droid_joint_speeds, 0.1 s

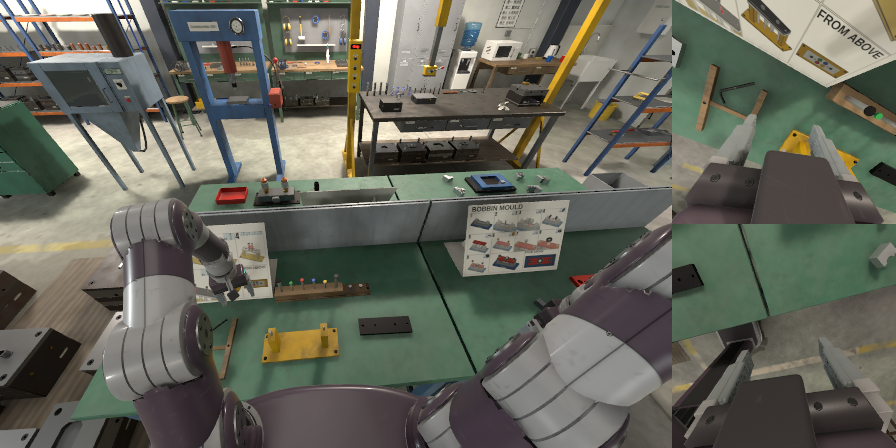R joints 60 16 17 108 0 40 -60, 239 -499 258, 0 0 -100, 0 -100 0, 94. L joints 18 32 22 99 1 28 3, 431 309 154, 0 -1 -100, 36 -93 0, 76. Torso joints 827. Base. Camera 24 -2 858, 72 -1 -69, -2 -100 0

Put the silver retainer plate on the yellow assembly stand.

[0.00, 0.00, 0.00, 0.00, 0.00, 0.00, 0.00, 0.00, 0.53, 0.22, -0.07, -0.27, -0.03, 0.14, 0.27, 0.19, 0.000, 0.000, 0.000, 0.00]
